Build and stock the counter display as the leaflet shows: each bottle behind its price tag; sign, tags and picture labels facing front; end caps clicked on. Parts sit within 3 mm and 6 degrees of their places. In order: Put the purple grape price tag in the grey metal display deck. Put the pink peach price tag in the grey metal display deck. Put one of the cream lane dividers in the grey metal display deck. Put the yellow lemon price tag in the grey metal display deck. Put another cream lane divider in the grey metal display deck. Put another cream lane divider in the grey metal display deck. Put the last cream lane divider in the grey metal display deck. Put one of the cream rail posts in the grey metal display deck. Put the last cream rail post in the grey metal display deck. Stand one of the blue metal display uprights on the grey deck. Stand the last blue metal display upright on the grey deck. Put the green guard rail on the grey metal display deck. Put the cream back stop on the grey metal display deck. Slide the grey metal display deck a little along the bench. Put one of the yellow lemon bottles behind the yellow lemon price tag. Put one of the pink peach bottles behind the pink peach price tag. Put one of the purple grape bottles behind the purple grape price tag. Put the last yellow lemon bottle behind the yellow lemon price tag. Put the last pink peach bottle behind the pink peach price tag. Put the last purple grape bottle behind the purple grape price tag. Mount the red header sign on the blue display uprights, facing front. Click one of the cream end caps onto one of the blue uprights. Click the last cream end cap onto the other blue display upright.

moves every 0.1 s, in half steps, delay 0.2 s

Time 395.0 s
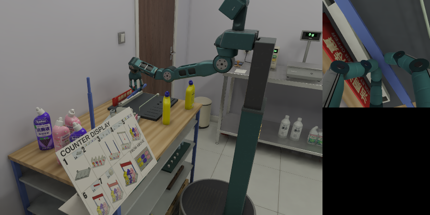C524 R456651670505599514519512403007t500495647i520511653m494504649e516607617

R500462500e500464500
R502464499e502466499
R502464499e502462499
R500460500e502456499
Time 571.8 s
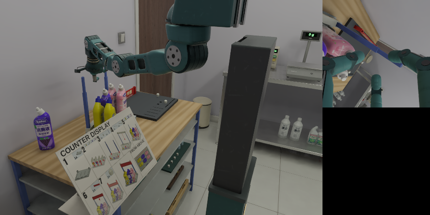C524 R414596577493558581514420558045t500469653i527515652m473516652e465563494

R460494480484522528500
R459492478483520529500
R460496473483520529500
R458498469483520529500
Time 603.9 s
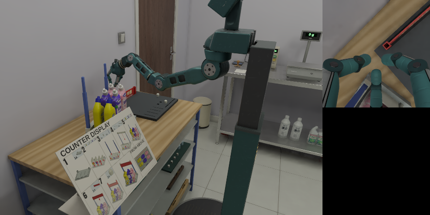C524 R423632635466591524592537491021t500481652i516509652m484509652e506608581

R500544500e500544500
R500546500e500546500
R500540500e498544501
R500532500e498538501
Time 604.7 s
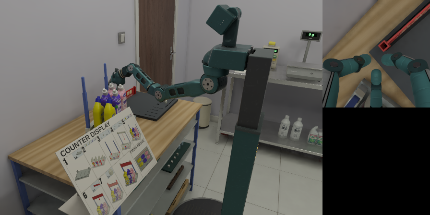C524 R422646635466591524592537491021t500481652i516509652m484509652e506625581

hold
hold
B498500497
B492500487
R502500499 B482500472
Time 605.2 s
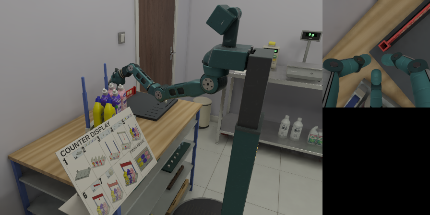C524 R423646635466591524592537491021t500481652i516509652m484509652e506625581

R505498501 B473501456
B464502441
R509494503 B458503431
B453504425
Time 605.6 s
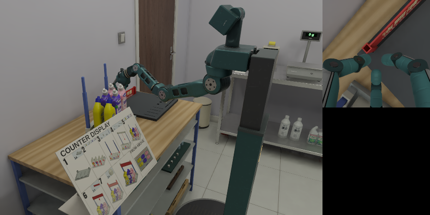C524 R434647642468591526592536485021t500481652i516509652m484509652e515625583

B451504421
B449504420
R500500497 B450504422
B453504426
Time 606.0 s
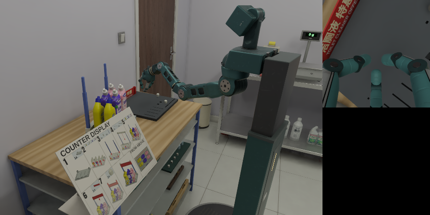C524 R479646662474591532587537467021t500481652i516509652m484509652e545625587

B458503435
B464503446
B472502459
R495502501 B482501473
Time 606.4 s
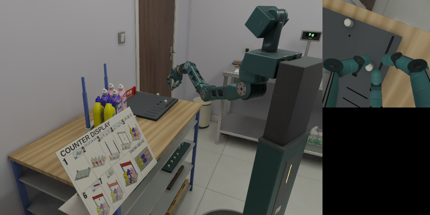C524 R528646670481591537578537449021t500481652i516509652m484509652e576625584

R493502501 B492501489
R490504502 B502501492
B511501484
R498504504 B520500467
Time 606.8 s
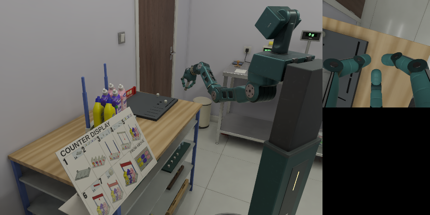C524 R548646670484591539573537443021t500481652i516509652m484509652e589625580

R504502505 B528500451
R506502505 B536499439
B542498430
R500504504 B546497421
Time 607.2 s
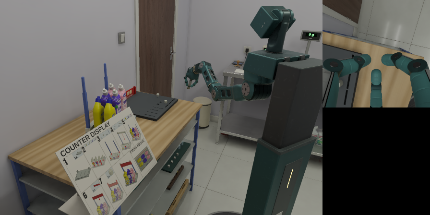C524 R557646681488591540569537437021t500481652i516509652m484509652e592625588

R501502503 B548497418
R504500501 B548497418
B547496420
B545497424
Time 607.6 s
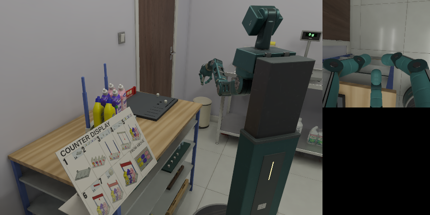C524 R590647708496591541555537425021t500481652i516509652m484509652e605625609

B541497433
B534498444
R498498498 B526498455
B517499471
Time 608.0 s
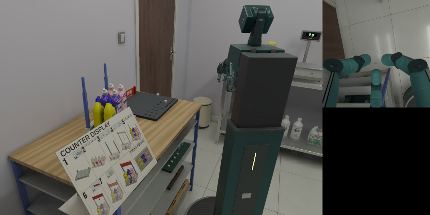C524 R628647727504591541538537415021t500481652i516509652m484509652e622625627

R496496494 B508499487
R494496497 B502499501
B501499512
B503499522
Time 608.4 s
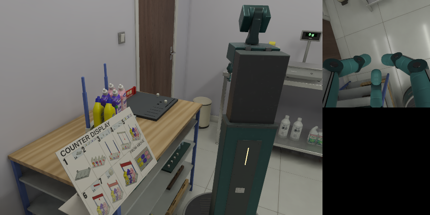C524 R646647732508591541529537412021t500481652i516509652m484509652e630625633

R498502502 B504499532
B505499540
R496502500 B506499548
B508499555
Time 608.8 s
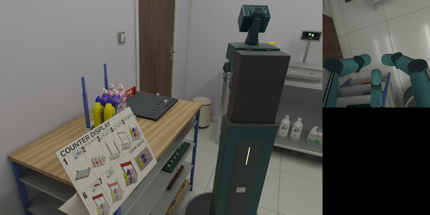C524 R638646733507591541533537413021t500481652i516509652m484509652e625625635

B508500562
R498500502 B509500569
B510500575
B511500580
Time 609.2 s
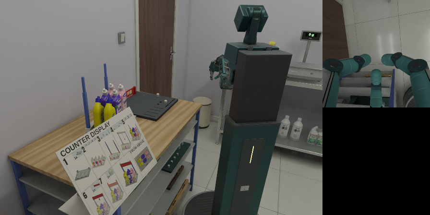C524 R605646739500591542546537419021t500481652i516509652m484509652e610625639

R498500500 B510500583
B511500587
B511500589
B512500590
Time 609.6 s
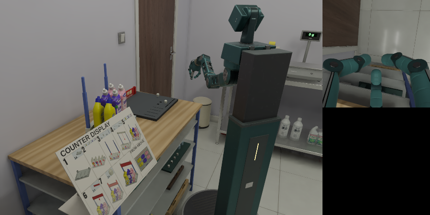C524 R561646737491591541563537431021t500481652i516509652m484509652e588625641

B512500589
B512500588
B511500586
B510500583
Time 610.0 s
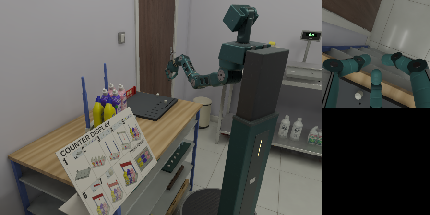C524 R514646724481591537578537449021t500481652i516509652m484509652e563625637

B510500578
B510500572
B509500565
B508500558
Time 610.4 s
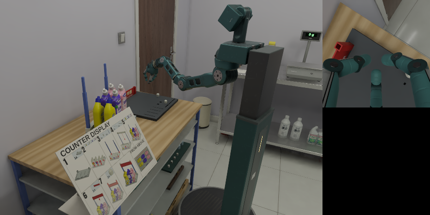C524 R477646704474591533586537466021t500481652i516509652m484509652e541625628

B507500550
R503498500 B506500541
B504500532
R502500503 B503499522
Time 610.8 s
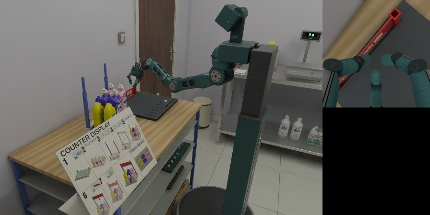C524 R448646679469591527591537483021t500481652i516509652m484509652e527625618

B502499511
R505500504
hold
hold
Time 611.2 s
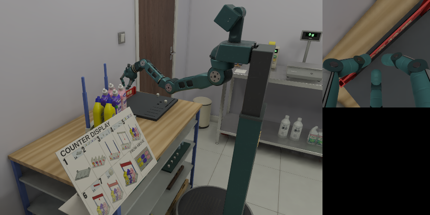C524 R438646669467591525592537489021t500481652i516509652m484509652e521625614

R499498498
hold
hold
hold
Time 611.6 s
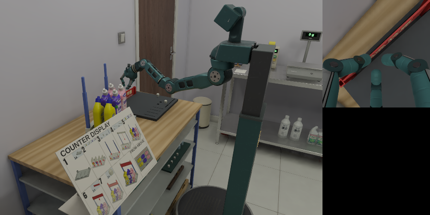C524 R439646670466591525592537489021t500481652i516509652m484509652e521625614

R498506504500506500500 B500500500
R493512509499512498500
R488520512496520498500
R488524514496524498500
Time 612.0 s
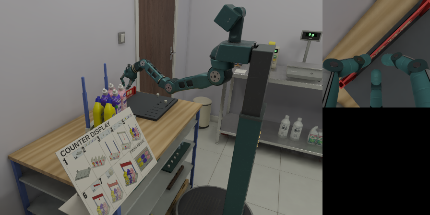C524 R438647670467591526592537487021t500481652i516509652m484509652e521625614

R489526516496526498500
R488526514497526499500
R490522511500522500500
R495522508500514500500
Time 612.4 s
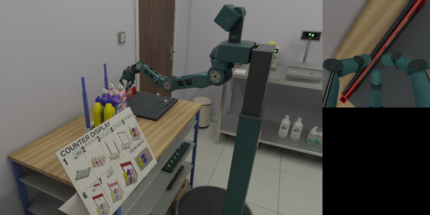C524 R436652673474592528589534470021t500481652i516509652m484509652e518621613

R498512504500506500500
hold
hold
R500518500500502500500
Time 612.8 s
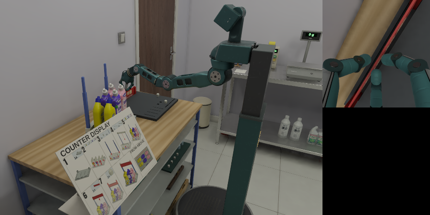C524 R435656675476592530586534463021t500481652i516509652m484509652e517619612

R500534500
R499540498499500498500
R500532500
R502518499
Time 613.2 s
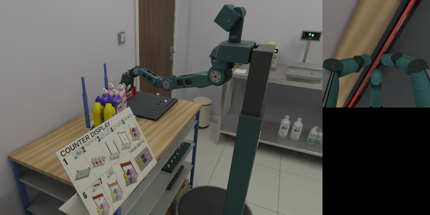C524 R435659675476593530586534462021t500481652i516509652m484509652e517620612

hold
hold
Rt500502500i498499500m502499500
Rt500504500i496498500m504498500
